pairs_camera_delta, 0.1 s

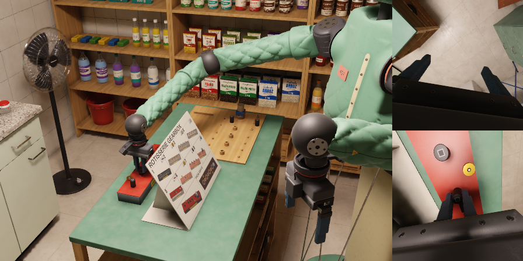R -228 158 1838, 3 86 51, -92 -17 34, 20. L 232 190 954, 3 86 50, 33 47 -82, 110. Base. Camera 1135, -3 -86 -50

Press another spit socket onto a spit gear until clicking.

R: position x=-1 y=+3 z=+1 rotation rx=-0.1 ry=-0.1 rz=+0.2 grip=-20 | L: position x=+0 y=+0 z=+0 rotation rx=+0.0 ry=+0.1 rz=-0.1 | base forward=+0 left=+0 turn_left=+0.0
